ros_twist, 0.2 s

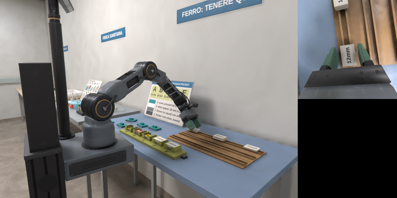R 623 -26 38, 7 -64 -76, -99 -11 0, 54. Base. Camera -182 -823 395, 52 84 -17, 85 -53 -2

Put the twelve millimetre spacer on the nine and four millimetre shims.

twist: {linear: {x: 0.000, y: 0.000, z: 0.000}, angular: {x: 0.00, y: 0.00, z: 0.00}}
gripper: {position: 0.046}
cmd_vel: {linear: {x: 0.000, y: 0.000}, angular: {z: 0.00}}
